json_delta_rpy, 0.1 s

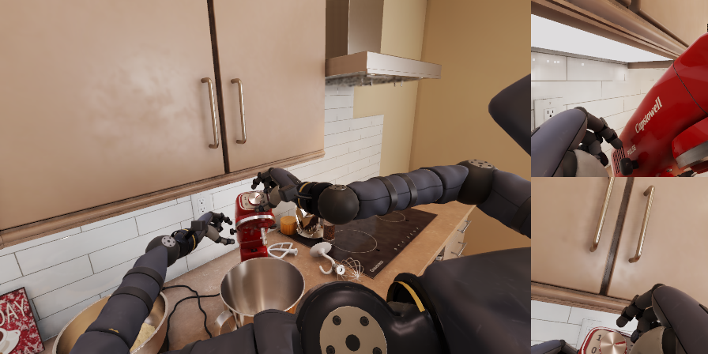R 420 355 435, 41 70 -58, 68 19 71, 29, tips 15 16 125, 15 77 126, 6 44 74, -10 40 66, -21 39 60. L 507 456 294, 52 -63 -58, -84 -22 -50, 32, tips 15 -14 125, 15 -79 126, 6 -44 74, -10 -40 65, -22 -39 60. Camera -154 283 650, 96 8 -28, 7 -100 -5

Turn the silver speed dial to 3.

{"right": {"position": {"x": -6.9, "y": -5.7, "z": 7.7}}, "left": {"position": {"x": -6.2, "y": 9.9, "z": 0.4}, "rotation": {"roll": 0.4, "pitch": -0.3, "yaw": 0.5}}}
